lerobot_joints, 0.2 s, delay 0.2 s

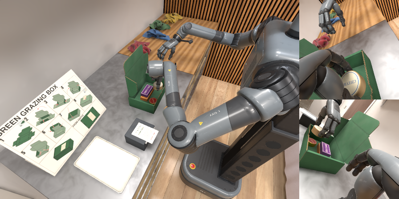R joints 16 49 -10 99 93 -62 -49, 584 -237 935, 17 30 -94, 44 83 34, 62, tips 17 8 123, 27 86 125, 6 86 124, -16 86 121. L joints 40 44 -50 112 62 -61 -5, 525 22 920, -1 1 -100, -39 92 1, 51, tips 17 -13 124, 27 -81 124, 6 -80 125, -14 -43 56. Torso joints 694. Base. Camera 259 657 1555, 30 -59 -75, -89 -45 -1
{"right_j1.pos": 15.7, "right_j2.pos": 49.4, "right_j3.pos": -10.1, "right_j4.pos": 99.5, "right_j5.pos": 92.9, "right_j6.pos": -61.5, "right_j7.pos": -49.2, "right_grip.pos": 64, "right_thumb_x.pos": 16.8, "right_thumb_y.pos": 7.6, "right_thumb_z.pos": 123.5, "right_index_x.pos": 27.1, "right_index_y.pos": 85.7, "right_index_z.pos": 124.6, "right_middle_x.pos": 5.6, "right_middle_y.pos": 86.1, "right_middle_z.pos": 124.4, "right_ring_x.pos": -16.1, "right_ring_y.pos": 86.3, "right_ring_z.pos": 121.1, "left_j1.pos": 39.7, "left_j2.pos": 44.4, "left_j3.pos": -50.2, "left_j4.pos": 112.1, "left_j5.pos": 62.3, "left_j6.pos": -61.4, "left_j7.pos": -5.0, "left_grip.pos": 53, "left_thumb_x.pos": 17.4, "left_thumb_y.pos": -12.8, "left_thumb_z.pos": 123.5, "left_index_x.pos": 26.7, "left_index_y.pos": -80.8, "left_index_z.pos": 124.2, "left_middle_x.pos": 5.6, "left_middle_y.pos": -80.4, "left_middle_z.pos": 124.8, "left_ring_x.pos": -13.6, "left_ring_y.pos": -43.2, "left_ring_z.pos": 56.5, "t1.pos": 694.0, "forward.pos": 0.0, "left.pos": 0.0, "turn_left.pos": 0.0}

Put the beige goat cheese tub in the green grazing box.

{"right_j1.pos": 15.6, "right_j2.pos": 49.4, "right_j3.pos": -10.0, "right_j4.pos": 99.7, "right_j5.pos": 92.9, "right_j6.pos": -61.4, "right_j7.pos": -49.1, "right_grip.pos": 64, "right_thumb_x.pos": 16.7, "right_thumb_y.pos": 7.7, "right_thumb_z.pos": 123.5, "right_index_x.pos": 26.8, "right_index_y.pos": 85.9, "right_index_z.pos": 124.5, "right_middle_x.pos": 5.6, "right_middle_y.pos": 86.1, "right_middle_z.pos": 124.4, "right_ring_x.pos": -16.0, "right_ring_y.pos": 86.0, "right_ring_z.pos": 121.0, "left_j1.pos": 40.4, "left_j2.pos": 34.2, "left_j3.pos": -56.5, "left_j4.pos": 98.7, "left_j5.pos": 56.8, "left_j6.pos": -54.6, "left_j7.pos": -8.0, "left_grip.pos": 38, "left_thumb_x.pos": 18.6, "left_thumb_y.pos": -26.6, "left_thumb_z.pos": 121.8, "left_index_x.pos": 26.6, "left_index_y.pos": -74.4, "left_index_z.pos": 123.6, "left_middle_x.pos": 5.6, "left_middle_y.pos": -74.3, "left_middle_z.pos": 123.8, "left_ring_x.pos": -13.5, "left_ring_y.pos": -43.3, "left_ring_z.pos": 56.5, "t1.pos": 694.0, "forward.pos": 0.0, "left.pos": 0.0, "turn_left.pos": 0.0}
